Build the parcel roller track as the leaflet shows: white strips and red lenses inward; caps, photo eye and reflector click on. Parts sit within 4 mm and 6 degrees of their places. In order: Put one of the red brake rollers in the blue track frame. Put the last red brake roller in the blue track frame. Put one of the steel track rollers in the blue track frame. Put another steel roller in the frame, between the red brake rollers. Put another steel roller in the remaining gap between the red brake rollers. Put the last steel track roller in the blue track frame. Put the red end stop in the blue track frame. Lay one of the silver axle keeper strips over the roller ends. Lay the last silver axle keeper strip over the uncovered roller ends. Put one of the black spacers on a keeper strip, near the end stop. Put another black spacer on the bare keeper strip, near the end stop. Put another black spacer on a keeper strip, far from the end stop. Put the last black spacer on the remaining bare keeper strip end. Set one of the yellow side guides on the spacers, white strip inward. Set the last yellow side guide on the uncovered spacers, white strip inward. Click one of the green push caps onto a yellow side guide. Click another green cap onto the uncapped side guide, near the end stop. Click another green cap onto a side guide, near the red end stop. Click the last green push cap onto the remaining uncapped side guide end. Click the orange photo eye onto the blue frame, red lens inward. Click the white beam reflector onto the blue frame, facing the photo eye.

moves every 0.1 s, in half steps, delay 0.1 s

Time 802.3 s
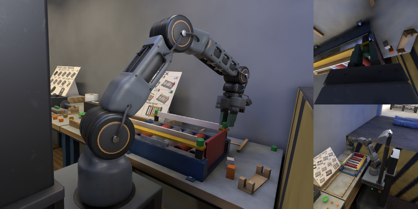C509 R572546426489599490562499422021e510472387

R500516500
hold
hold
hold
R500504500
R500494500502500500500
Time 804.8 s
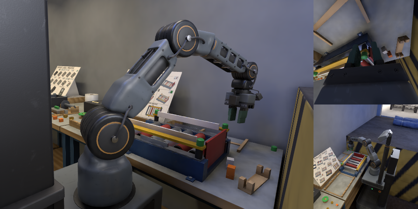C509 R586543430498600499554500416031e514474387

R623544528520536460500
R621548527518538458500
R614546524514534460500
R602544521509530465500
R581540516506522475500
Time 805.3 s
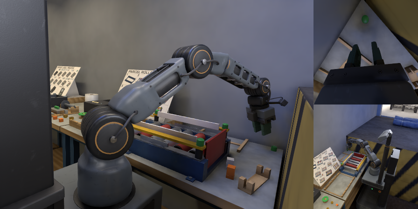C509 R618555436534594508524500403031e527488392

R561536513505514482500
R537530507504506488500
R518522503
R506510501
R502504500
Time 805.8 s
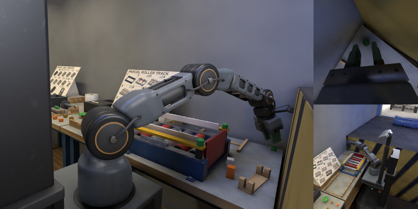C509 R629562439545589507515501401031e534501395

hold
hold
hold
R504512501498502500500
R510522501
R514530502
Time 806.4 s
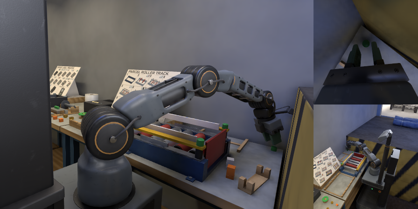C509 R630564439545589506515500401031e535502396

R514528502
R512524502
R508518501500500500469
R504510501
R502504500
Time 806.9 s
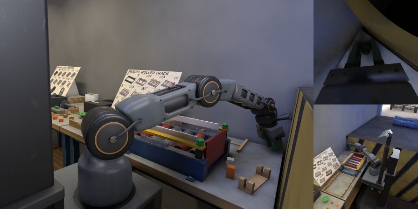C509 R633571439545589506514500401031e537510397

hold
hold
R500500500
hold
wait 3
R496478499
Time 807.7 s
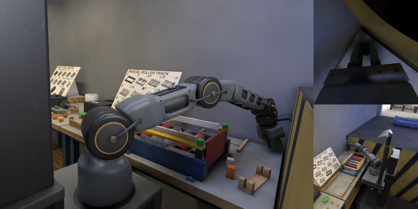C509 R633571439545589506514500401021e538510397

R490454499
R480426499
R468406497
R444398494
R423402491
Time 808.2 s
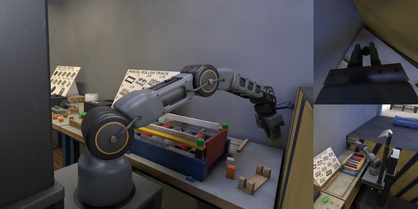C509 R629556439545589507515500401021e533499395

R402422492
R386444492
R376466490
R370482489
R368494489500500502500
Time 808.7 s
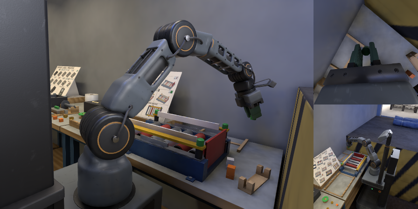C509 R601537437546589507515500401021e510472387

R368498491
R368500491
R366500491
R368500489
R370500489
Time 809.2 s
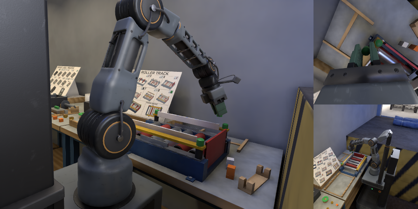C509 R565536434546589507515500401021e486460375

R368500491
R368500491
R370500491
R368500491
R366500491
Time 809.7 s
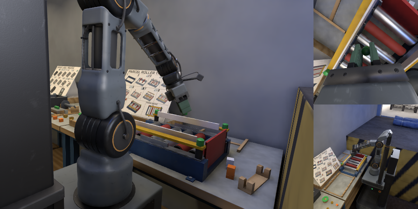C509 R529535431546589507515500401021e470457359

R368500491
R370502491
R368502491
R374504490
R384508491
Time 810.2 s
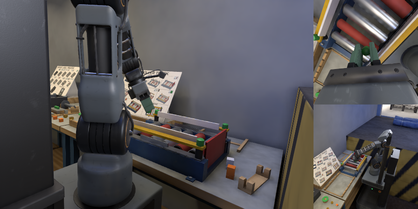C509 R493535428546588507515500401021e473459347

R404512494
R426516495
R458520498
R482522499
R496514501502500502500
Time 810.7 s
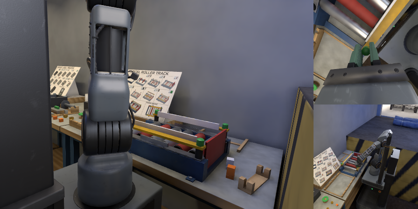C509 R471538426546589507515500401021e476458352

hold
R500500500
hold
hold
R500506500498500500500
R500512502
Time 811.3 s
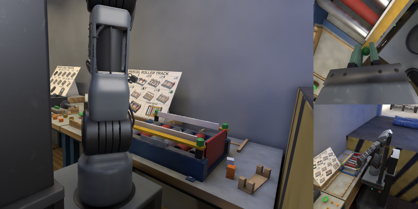C509 R470540427545589507515500401021e476458353

R500512502498500500500
R500510500
R500512498
R500514500
R500514500
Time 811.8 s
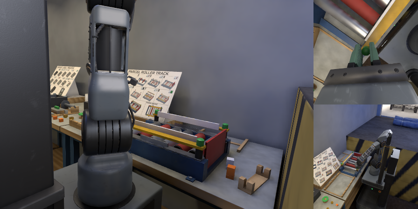C509 R470543427545589506515499401021e475458355

R500516500
R500514500
R500516500
hold
hold
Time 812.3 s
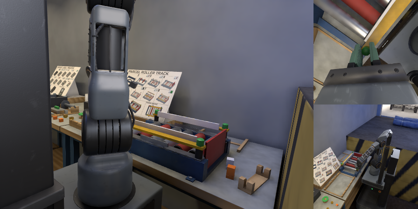C509 R470546427546589506515499401021e474457357

hold
R500504500500500500500
R502494500502500500500
R502492500
hold
hold
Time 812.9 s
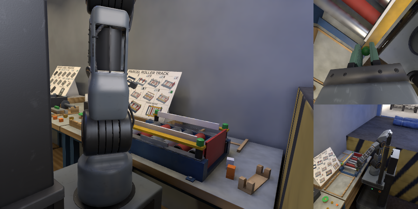C509 R470546427545589507515500401021e474458356

R502492500500500498510
hold
hold
hold
hold
hold
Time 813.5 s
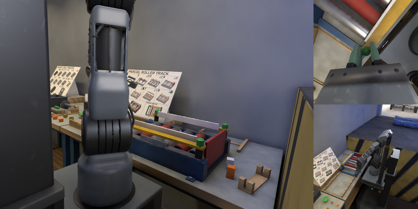C509 R470545427546589507515500401029e475458356

hold
hold
R502478498
R511456493500504500500
R546458476501520504500
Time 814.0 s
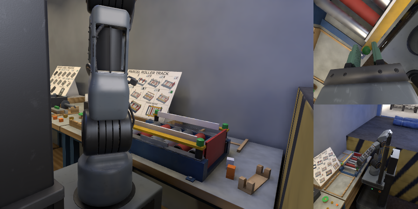C509 R471541427546588507514500401031e475458355

R583470457501536508500
R605482444501552510500
R612490439500562512500
R614496440502570514500
R612500439506576513500
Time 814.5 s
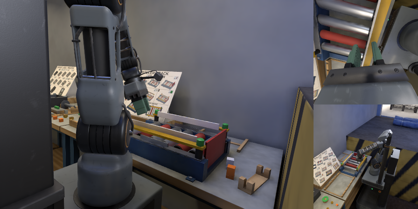C509 R495535413536593489471500404031e472460340

R611500441508582513500
R611500443510586512500
R611502443513586510500
R611502445515586508500
R615504446516586504500
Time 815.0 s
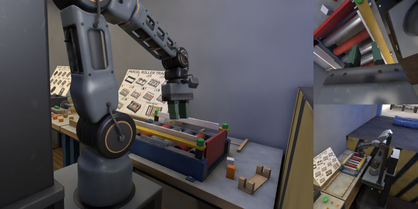C509 R525535398510598481411500454031e461459350

R617508446516582502500
R613524447516578500500
R606542451514572498500
R589564460511562495500
R567580471509552495500
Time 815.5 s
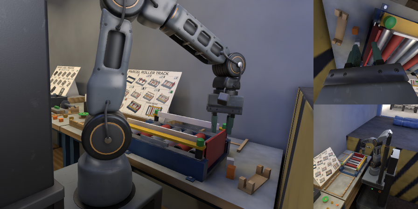C509 R554542384497600494403499525031e479458364

R541582484507540495500
R521570493505528495500
R507550497503514496500
R502530498
R500514500
